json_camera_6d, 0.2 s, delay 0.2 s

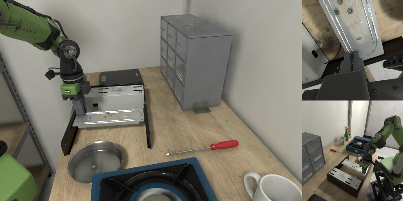R -246 37 706, 2 84 54, -12 53 -84, 8. Camera 1335, -2 -84 -54
{"arm": {"position": [-0.246, 0.037, 0.706], "rotation": [0.993, 0.042, -0.111, -0.117, 0.535, -0.837], "gripper": 0.008}}

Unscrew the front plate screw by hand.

{"arm": {"position": [-0.248, 0.033, 0.710], "rotation": [0.868, -0.282, 0.408, 0.495, 0.455, -0.740], "gripper": 0.000}}
